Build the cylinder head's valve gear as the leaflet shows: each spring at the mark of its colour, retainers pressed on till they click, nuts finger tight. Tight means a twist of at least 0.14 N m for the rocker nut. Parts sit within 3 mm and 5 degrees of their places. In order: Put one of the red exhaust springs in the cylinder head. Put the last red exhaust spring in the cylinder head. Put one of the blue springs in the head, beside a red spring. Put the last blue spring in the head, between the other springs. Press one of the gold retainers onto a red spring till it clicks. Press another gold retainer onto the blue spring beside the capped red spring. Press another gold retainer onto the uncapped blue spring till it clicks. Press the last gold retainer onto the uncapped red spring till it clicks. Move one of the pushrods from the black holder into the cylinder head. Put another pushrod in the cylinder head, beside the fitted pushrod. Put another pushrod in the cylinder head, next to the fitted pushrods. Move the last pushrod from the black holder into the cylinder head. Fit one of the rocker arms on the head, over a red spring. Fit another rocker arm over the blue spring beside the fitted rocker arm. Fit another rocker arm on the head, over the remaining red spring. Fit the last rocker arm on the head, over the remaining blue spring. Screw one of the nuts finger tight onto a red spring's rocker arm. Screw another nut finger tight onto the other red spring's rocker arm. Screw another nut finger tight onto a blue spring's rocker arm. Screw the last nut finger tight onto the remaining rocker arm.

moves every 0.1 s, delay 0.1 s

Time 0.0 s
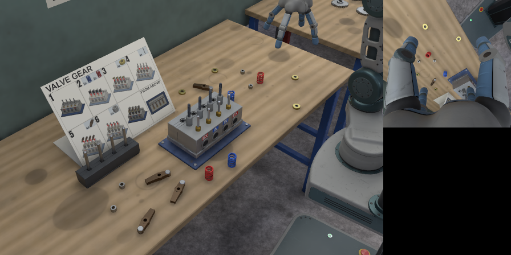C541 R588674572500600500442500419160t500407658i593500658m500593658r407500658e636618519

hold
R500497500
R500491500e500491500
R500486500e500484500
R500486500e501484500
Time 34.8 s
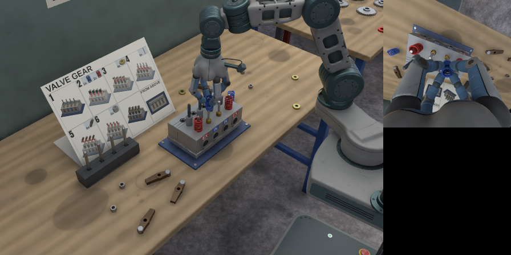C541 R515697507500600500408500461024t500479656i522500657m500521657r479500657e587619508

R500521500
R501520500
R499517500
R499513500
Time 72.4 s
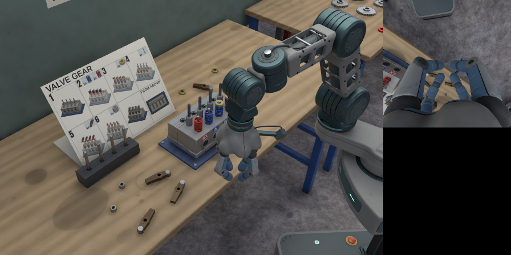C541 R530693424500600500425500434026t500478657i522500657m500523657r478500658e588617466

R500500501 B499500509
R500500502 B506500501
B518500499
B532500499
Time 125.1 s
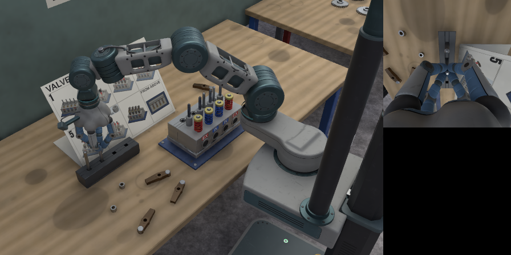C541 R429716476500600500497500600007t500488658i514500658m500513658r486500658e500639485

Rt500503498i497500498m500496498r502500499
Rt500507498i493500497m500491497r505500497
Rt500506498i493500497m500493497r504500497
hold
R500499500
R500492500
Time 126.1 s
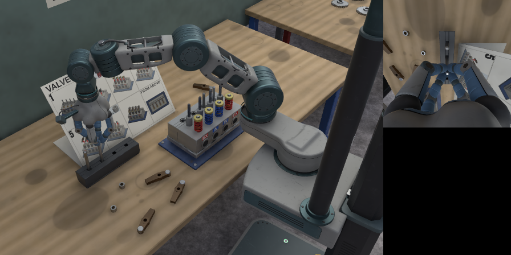C541 R429708476500600500497500600006t500488658i512500658m500513658r487500658e501637485

R503475502
R513475507
R524476515
R535479523
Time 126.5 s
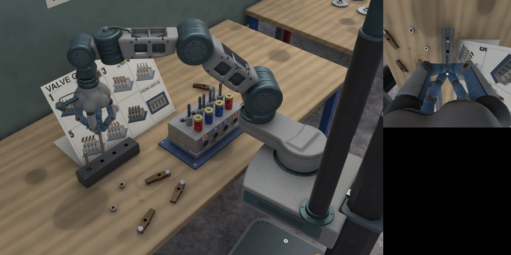C541 R433699478500600500496500600006t500488658i512500658m500513658r487500657e503633486

R541483527
R543486528
R544488528m500493497r505500497
R545489528r506500497
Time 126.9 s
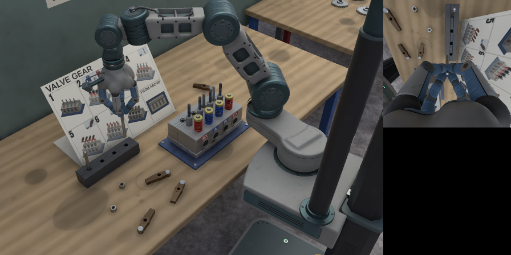C541 R450692490499600500497500600006t500488658i512500658m500513658r487500657e520624494

R545490529
R545491529
R545491529e542492516
R545492529
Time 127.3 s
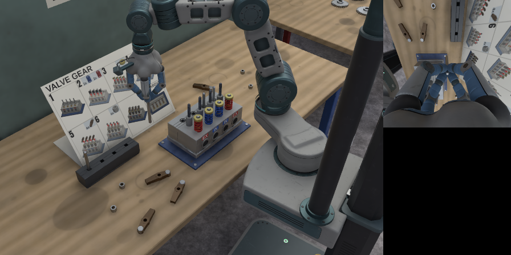C541 R469687502499600500496500600006t500488658i513500658m500513658r487500657e540617501

R545493529
R542494527
R540495526
R535497523
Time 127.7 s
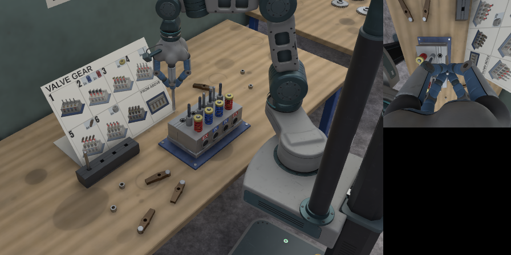C541 R488685515499600500496500600006t500489658i513500658m500513658r487500657e558613506

R527499518
R517503511
R510506506m500494497r504500498
hold
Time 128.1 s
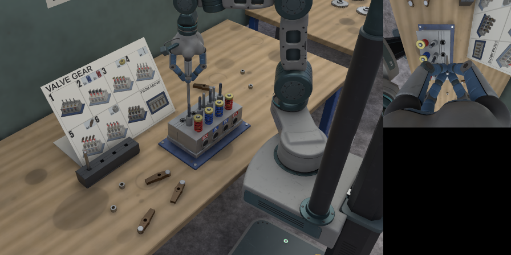C541 R499685521500600500496500600006t500489658i513500658m500513658r487500657e569612507

R501501501
R500500500
hold
hold
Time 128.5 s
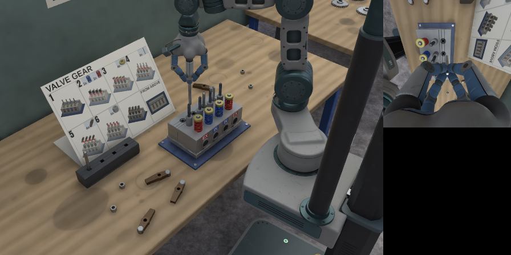C541 R499686522500600500497500600006t500489658i513500658m500513658r487500657e570612507

R504503496
R508506493
R508509494
R504511496
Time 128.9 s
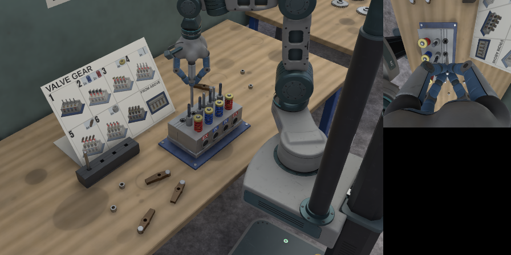C541 R502688520500600500497500600006t500489658i513500658m500513658r487500657e571612507

R501511498
R500509500
R501509500
R500510500
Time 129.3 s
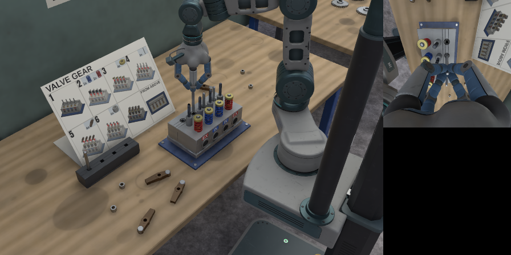C541 R502693519500600500497500600006t500489658i513500658m500513658r487500657e572612507

R500512500
R500514500
R501516500
R501518499
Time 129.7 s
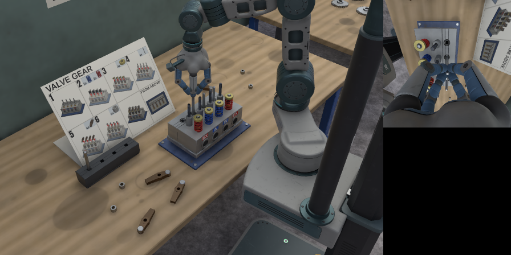C541 R502699519500600500497500600006t500489658i513500658m500513658r487500657e570612507

R501519499
R500518500
R500515500i493501497m501493497r505501498
R500510500
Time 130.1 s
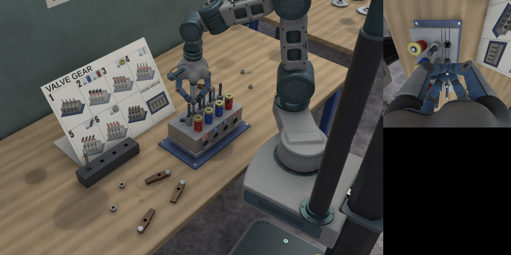C541 R503706519500600500497500600006t500489658i513500658m500513658r487500657e568613507

R501505500
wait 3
Rt500502499i497500499m500497499r502500499
Rt500499500i500500499m500501500r499500500
Rt500498500i502500500m500502500r498500500
Rt500496500i504500500m500504500r496500500
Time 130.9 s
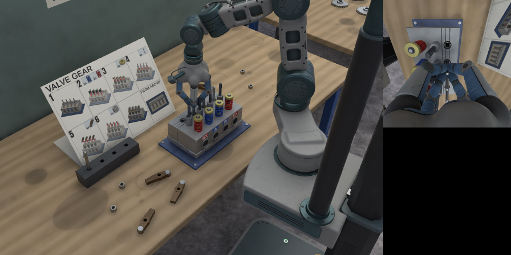C541 R503708519500600500497500600009t500487658i514500658m500515658r486500658e567613508

Rt500492500i508500500m500507500r492500500
Ri506500500m500505500r495500500
Rt500496499m500503499
Ri501500499
hold
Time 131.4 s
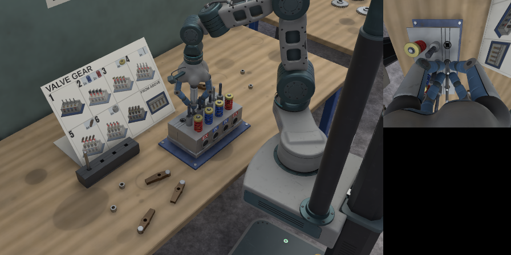C541 R503708519500600500497500600021t500480658i520500658m500520658r480500658e567613508

hold
hold
R500492500
R500484500
R500479500
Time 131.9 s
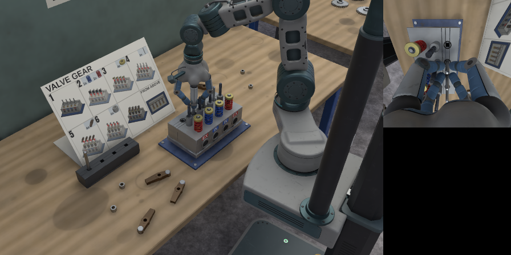C541 R503707519500600500497500600021t500480657i520500657m500520657r480500658e568613507

R499477500
R494476497
R488476492
R476478484
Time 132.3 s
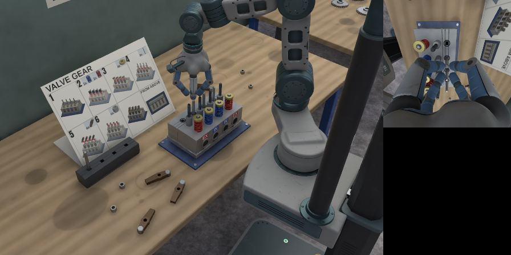C541 R501696518500600500497500600021t500480657i520500657m500520657r480500658e570612506

R465480478
R458485474
R456489472
R455493471
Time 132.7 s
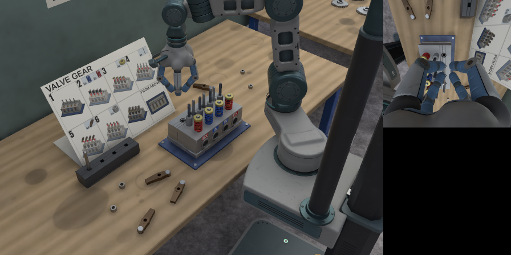C541 R488688510500600500497500600021t500480657i520500657m500520657r480500658e560613505

R455496471e457510491
R455499471e457512490
R455501471
R454503471
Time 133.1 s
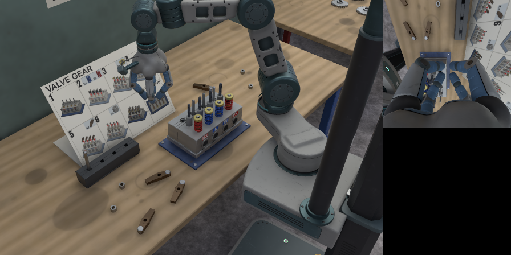C541 R466686496501600500497500600021t500480657i520500657m500520657r480500658e535618499

R455505471
R456507471
R456509472
R455511472
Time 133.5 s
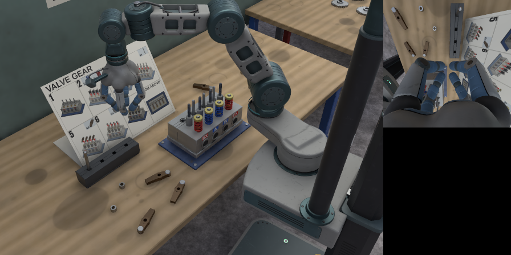C541 R449688485501600500497500600021t500480657i520500657m500520657r480500658e520623493

R457513472
R459516474
R463519476
R470520481
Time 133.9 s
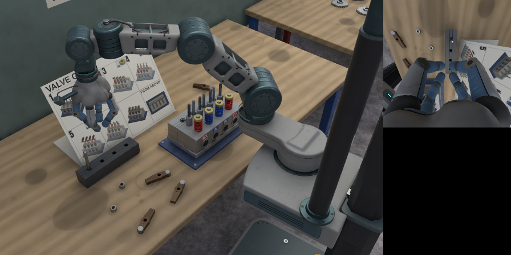C541 R431694472501600500497500600021t500480657i520500657m500520657r480500658e501633483

R479520487
R488517493
R494512497
R498506500
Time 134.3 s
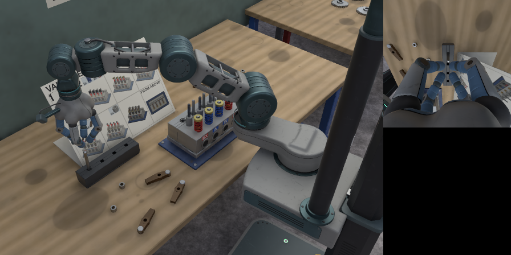C541 R421702466501600500497500600021t500480657i520500657m500520657r480500658e492641476

hold
hold
hold
hold
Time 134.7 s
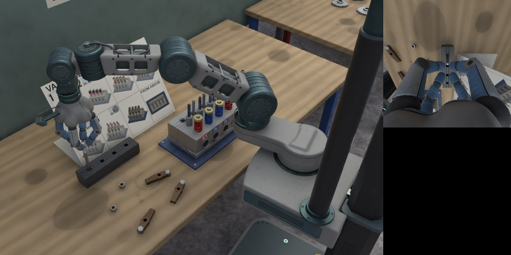C541 R420704466500600500497500600021t500480657i520500657m500520657r480500658e492641476

R500509501
R501519502
R501524502
R500524501
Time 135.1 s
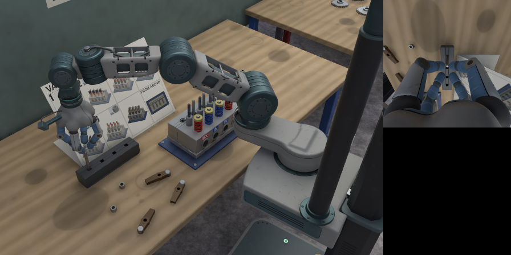C541 R421709466500600500497500600021t500480657i520500657m500520657r480500658e492642477

R500519500
R500513500
hold
hold
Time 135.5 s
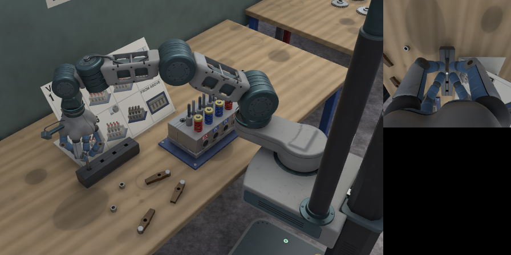C541 R421716467500600500497500600021t500480657i520500657m500520657r480500658e491644477

R500500500
hold
Rt500504500i496500500m500495500r505500500
hold
Rt500504500i496500500m500495500r506500500
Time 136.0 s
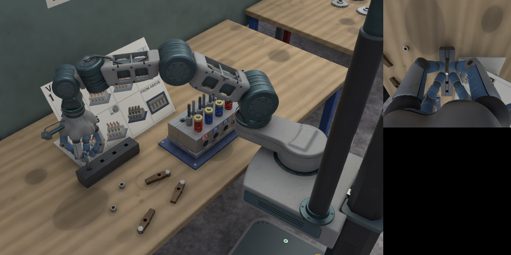C541 R420717467500600500497500600020t500481657i520500657m500519657r481500658e491644477

Rt500505500i496500500m500495500r506500500
Ri496500500m500495500r506500500
Rt500505500i496500500m500495500r506500500
Rt500501500i499500500m500499499r502500499
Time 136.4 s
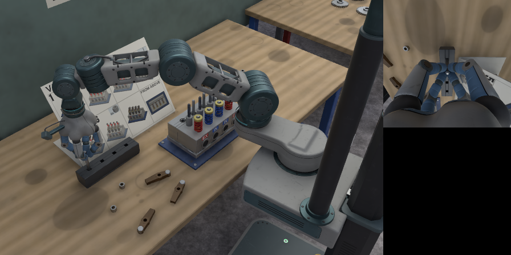C541 R420717467500600500497500600008t500486657i515500657m500513658r488500658e492644477

Rt500503498i495500497m500495497r506500496
Rm500494496
hold
hold
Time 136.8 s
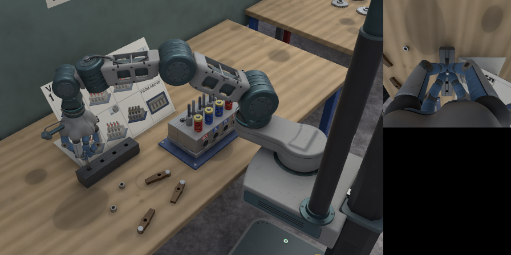C541 R420717467500600500497500600006t500487657i514500657m500512657r489500658e491644477

R500491500
R500483500
R501478500
R501477500
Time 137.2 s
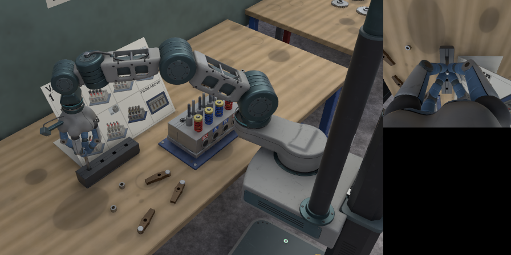C541 R420712467500600500497500600006t500487657i514500657m500512657r489500657e492643477

R500476500
R503475502
R513475508
R524476516
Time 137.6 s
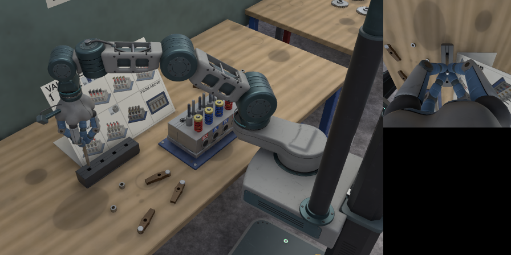C541 R422701467500600500496500600006t500487657i514500657m500512657r489500657e493640477

R534479522
R540483526
R544486528
R545487529
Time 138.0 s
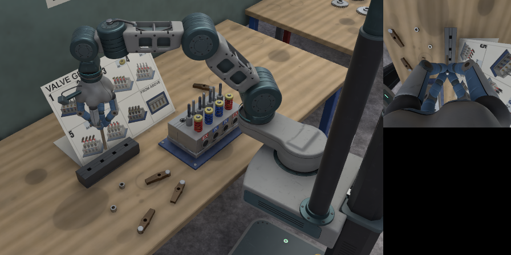C541 R437693477499600500497500600006t500487657i514500657m500512657r489500657e506629485

R544488528
R544490528
R545491529
R545491529
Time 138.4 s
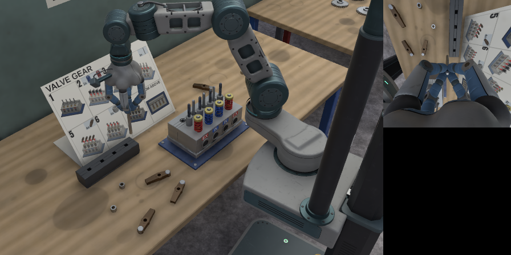C541 R456688490499600500497500600006t500487657i514500657m500512657r489500657e526619494

R545491528
R544492528
R543494528
R540495526
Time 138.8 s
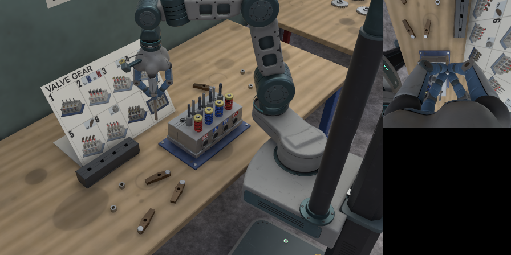C541 R477685504499600500497500600006t500487657i514500657m500512657r489500657e550613502

R534497522
R527500518e524499508
R518503512
R510505507
